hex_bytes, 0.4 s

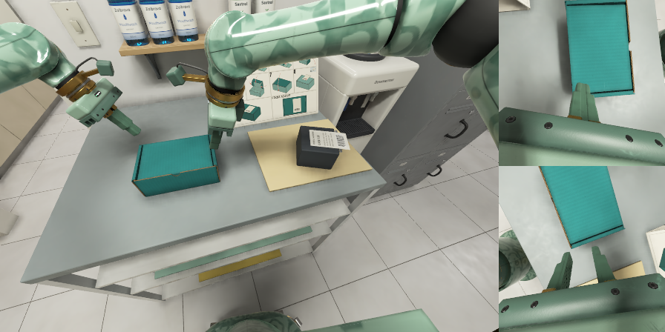R -85 287 332, -29 95 13, -11 -17 98, 33. L -312 307 385, 45 89 4, -4 7 -100, 0. Base. Head -8 50. Camera 455, 0 77 64, 100 0 0

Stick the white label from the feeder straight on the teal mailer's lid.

800800800800800800B2B8008008007FC7F8802FFF7BF8077AB800800
